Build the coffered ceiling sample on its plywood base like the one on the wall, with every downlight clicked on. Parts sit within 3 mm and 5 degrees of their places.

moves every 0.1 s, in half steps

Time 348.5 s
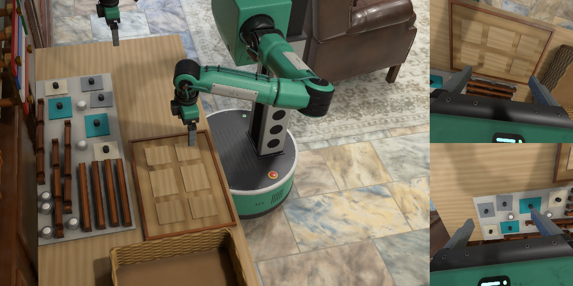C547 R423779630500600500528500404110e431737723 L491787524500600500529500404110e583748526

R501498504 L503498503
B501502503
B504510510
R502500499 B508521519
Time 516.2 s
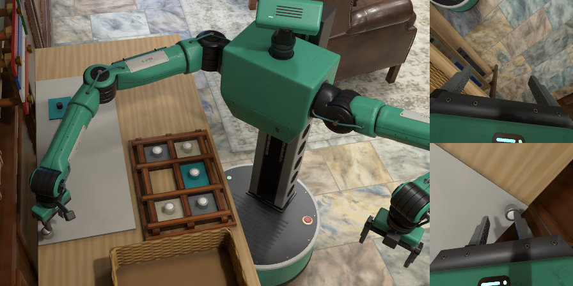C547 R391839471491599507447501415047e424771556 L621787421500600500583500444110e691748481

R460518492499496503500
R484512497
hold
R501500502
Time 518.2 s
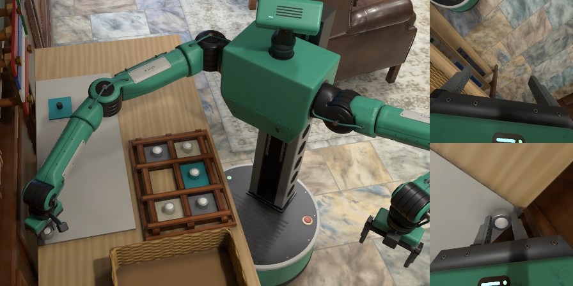C547 R386851470490599507449500414035e427779551 L621787421500600500583500444110e691749481

R501496504
R499482503
R499466504
R500452513
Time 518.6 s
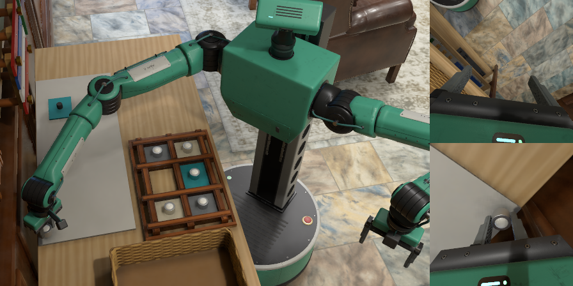C547 R385847470490599507449500414035e427777551 L621787421500600500583500444110e691749481

R498450526
R494456554
R491470583e456470585
R487482603e454476605
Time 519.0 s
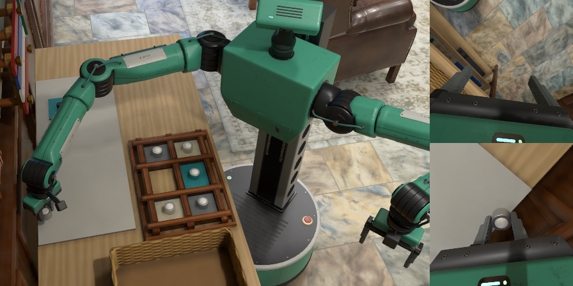C547 R384839482489599506449500414035e419770564 L621787421500600500583500444110e691749481

R487492611e459486610
R488498615e467488607
R488498613e475490607
R488498613
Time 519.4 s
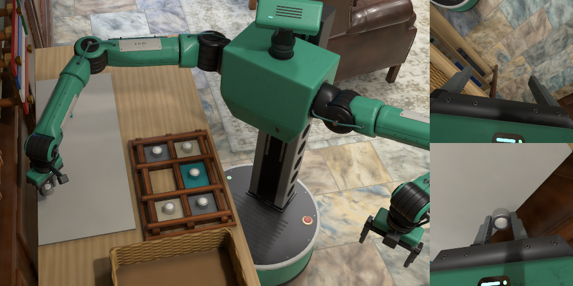C547 R381838505489599506449500414035e412767588 L621787421500600500583500444110e691749481

R488498613
R488500615
R488500613
R487498611
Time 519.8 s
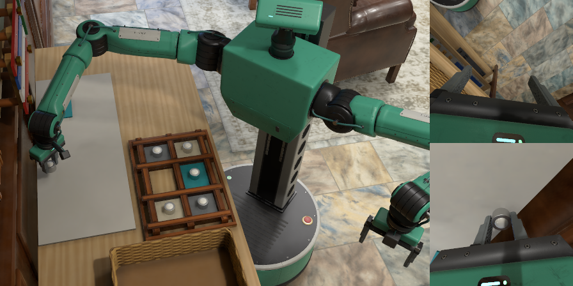C547 R378838529490599506449500414035e410767611 L621787421500600500583500444110e691748481

R488498613
R488498613
R488500613500502500500
R490498612
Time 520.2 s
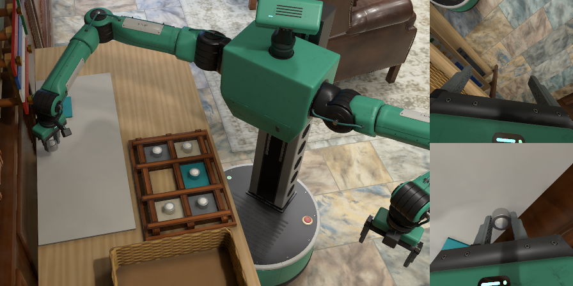C547 R375838552490599506448500414035e413770633 L621787421500600500583500444110e691748481

R489498611
R487498611
R488500613
R488500613
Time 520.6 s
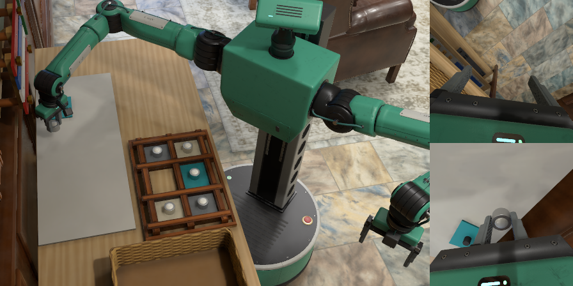C547 R372838575490599506448500414035e420773652 L621787421500600500583500444110e691748480

R488500613
R490498612
R489500611e548518565
R489502604e548522558
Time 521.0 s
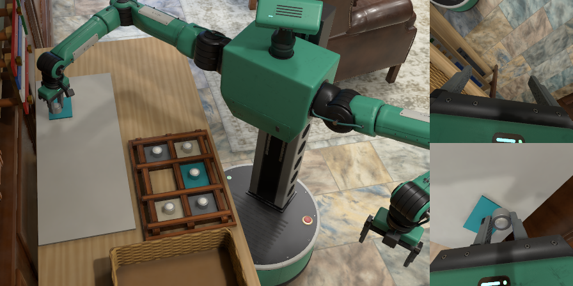C547 R369839599490599506448500414035e429776668 L621787421500600500583500444110e691748481

R490508593
R492514568
R497518543
R500510519
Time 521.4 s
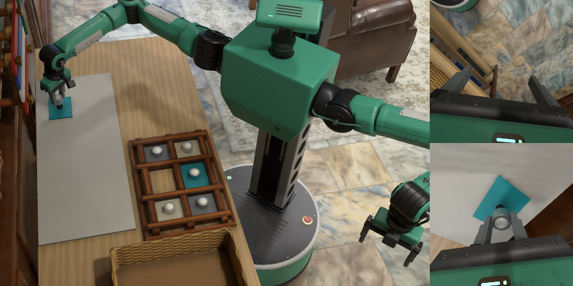C547 R368842611490599506448500414035e436779675 L621787421500600500583500444110e691748480

hold
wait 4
R502498499
hold
R502498499
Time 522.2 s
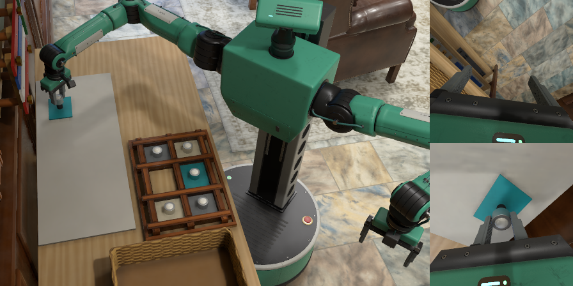C547 R368842611490599506448500414035e436779676 L621787421500600500583500444110e691748480

hold
hold
R501500502
R501504502
R500510500
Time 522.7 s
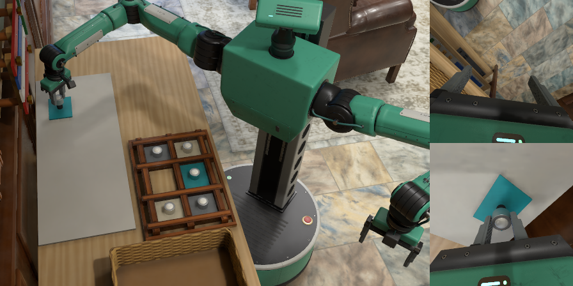C547 R368843611490599506448500414035e436779676 L621787421500600500583500444110e691748480

R500514500
R501516502
R503516501
R503516501
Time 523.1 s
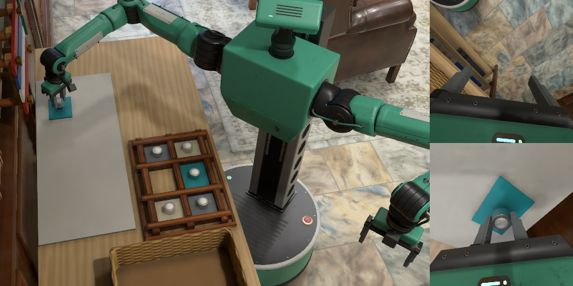C547 R368846611490599506448500414035e436778675 L621787421500600500583500444110e691748480

R500518500
R501526502
R501532502
R503532501
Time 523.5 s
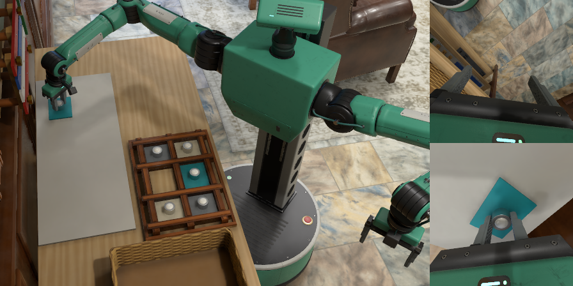C547 R368849611489599507448500414035e435778674 L622787421499600500583500444110e691748480

R501536502
R501538502
R501530504
R501508504
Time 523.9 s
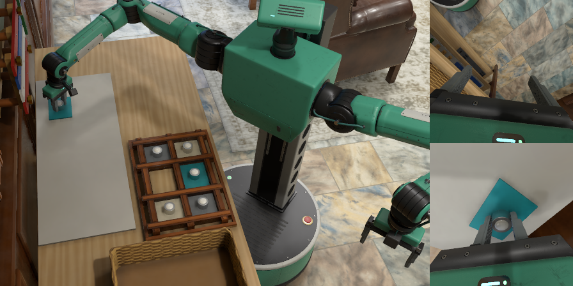C547 R368850611489599507448500415035e435777674 L622787421499600500583500444110e691748480

R501488504
R501466502499498498500e506508505
R503448501
R504450501
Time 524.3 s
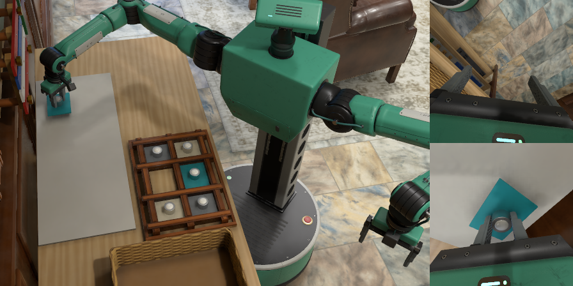C547 R368844611490599506449500414035e436779675 L621787421500600500583500444110e691748480

R503464503
R501480502
hold
hold
hold
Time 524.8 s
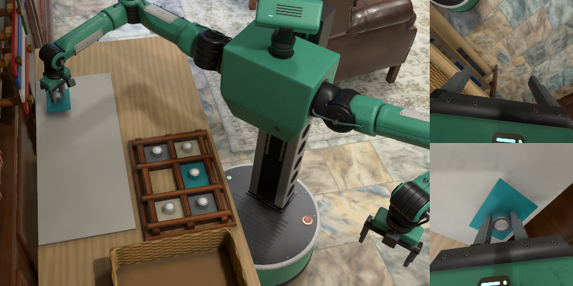C547 R368841611490599506449500414035e436779676 L621787421500600500583500444110e691748480

R513490489
R526486477
R548484460502500499500
R568488445
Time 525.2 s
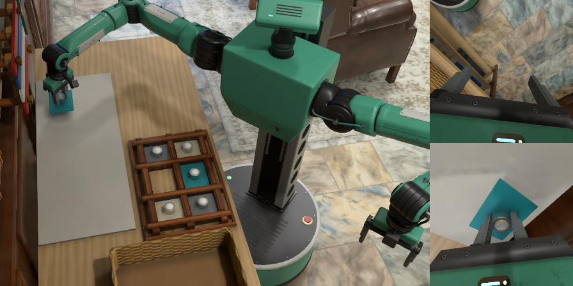C547 R373839607490599507449501414035e436778676 L621787421500600500583500444110e691748480

R581492432e490502488
R586494427
R588494426501500497500
R590496425
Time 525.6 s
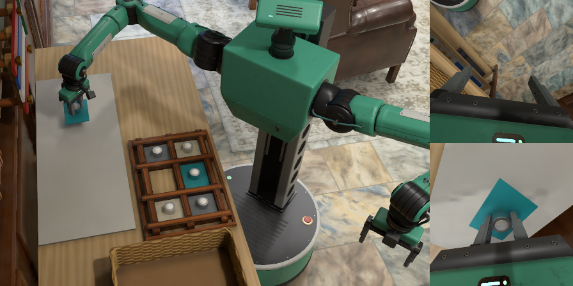C547 R390837592490599508449502414035e433778672 L621787421500600500583500444110e691748480

R590496425501500497500
R589494423
R588494426501502497500
R590496425
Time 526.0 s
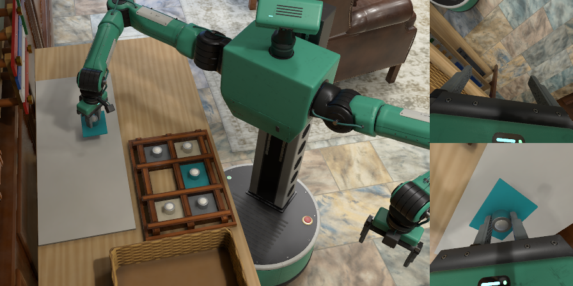C547 R409837576491599509448503414035e426775663 L621787421500600500583500444110e691748480

R588496426501500497500
R587496424e457480417
R587494424e458476406
R590494425499500498500e460474400
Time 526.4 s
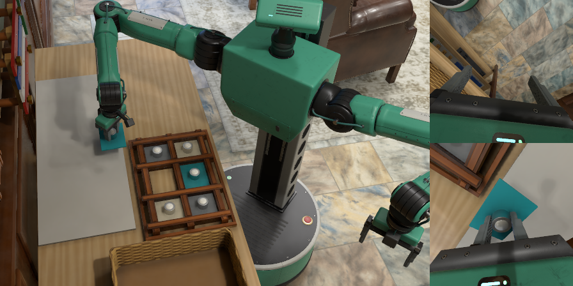C547 R427836560492599510448505414035e417771646 L621787421500600500583500444110e691748480

R588494426501500497500
R588494426
R588496426501500497500
R588496426
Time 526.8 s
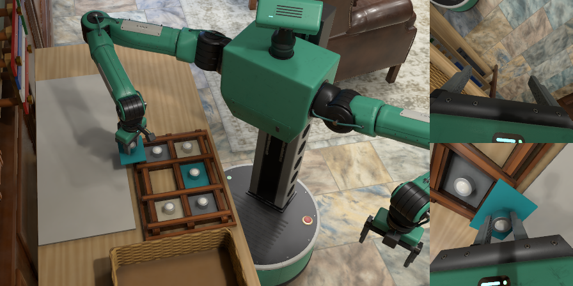C547 R446835544493599512448506415035e411767621 L621787421500600500583500444110e691748481

R588496428e492482370
R586496428499500498500e502482369
R581500430501500497500e509490376
R574506436e514500386
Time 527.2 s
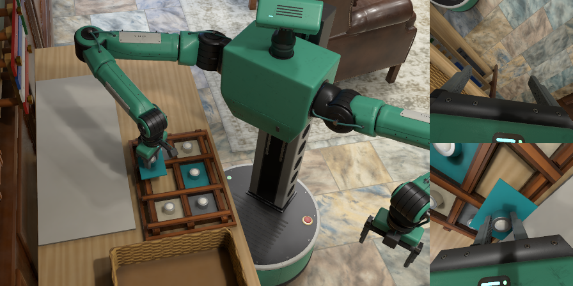C547 R464835529494599513448508415035e411764594 L621787421500600500583500444110e691748480

R555514455e515506415
R532518475e510510451
R512514492e504508480
hold
